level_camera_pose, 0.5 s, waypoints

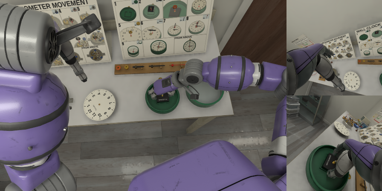R 28 749 255, -1 100 2, -100 -1 -7, 51, tips 16 13 124, 24 79 125, 7 79 125, -10 43 56. L -195 339 213, 0 100 0, 56 0 -83, 96, tips 15 12 123, 21 -106 124, 4 -106 125, -13 -107 122. Base. Camera 777, -7 94 32, 100 8 0
R507687314499600502400499493051t500500500i500500500m500500500r500500500 L451585303500600500556500417096t500500500i500500500m500500500r500500500 B500500500

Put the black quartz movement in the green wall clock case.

R507688314498600503400499493036t501516498i499492499m500491498r500499500
